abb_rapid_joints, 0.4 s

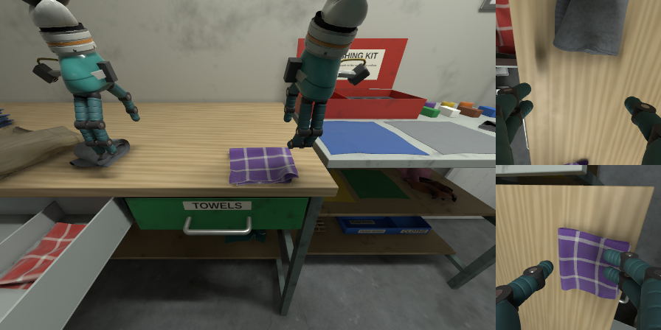R joints 112 46 -112 99 83 -46 -107, 545 -93 920, 37 9 -93, -92 -11 -38, 59, tips 0 -39 146, 12 37 147, -12 38 146. L joints 75 60 -64 84 79 -79 -139, 566 279 909, 18 0 -98, 98 1 18, 111, tips 0 65 145, 12 -64 147, -12 -63 147. Torso joints 481. Base. Head 0 33. Camera 197 0 1056, 84 0 -54, 0 -100 0
T_ROB_R: MoveAbsJ [111.7,46.5,-112.3,98.6,82.8,-45.8,-107.0], vmax, fine, tool0;
T_ROB_R: g_MoveTo 59.3;
T_ROB_R: Set_thumb [0.0,-38.9,145.7];
T_ROB_R: Set_index [11.5,37.4,146.6];
T_ROB_R: Set_middle [-11.5,37.6,146.4];
T_ROB_L: MoveAbsJ [75.1,60.1,-64.1,84.2,79.0,-78.8,-139.4], vmax, fine, tool0;
T_ROB_L: g_MoveTo 111.3;
T_ROB_L: Set_thumb [0.0,64.9,145.4];
T_ROB_L: Set_index [11.5,-63.6,146.9];
T_ROB_L: Set_middle [-11.5,-63.4,147.0];
Set_torso [480.7];
Set_base [0.0,0.0,0.0];
Set_head [0.0,33.0];

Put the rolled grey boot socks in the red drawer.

T_ROB_R: Set_thumb [0.0,-38.6,145.8];
T_ROB_R: Set_index [11.5,37.7,146.7];
T_ROB_R: Set_middle [-11.5,37.9,146.4];
T_ROB_L: MoveAbsJ [75.8,59.2,-63.4,69.0,84.0,-82.7,-154.0], vmax, fine, tool0;
T_ROB_L: g_MoveTo 111.7;
T_ROB_L: Set_thumb [0.0,65.0,145.4];
T_ROB_L: Set_index [11.5,-64.0,146.8];
T_ROB_L: Set_middle [-11.5,-63.7,146.9];
